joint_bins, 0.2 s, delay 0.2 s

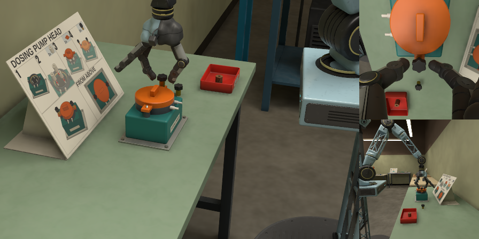R joints -28 21 -25 124 15 38 0, 572 53 151, -1 0 -100, 99 -13 -1, 36, tips 0 -31 176, 30 125 157, 0 29 178, -30 124 157. Torso joints 496. Camera 248 1566 856, 15 -86 -48, -98 -19 3

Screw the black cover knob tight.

141 127 142 128 120 127 64 45 128 132 128 128 128 128 128 124 128 128 128 128 128
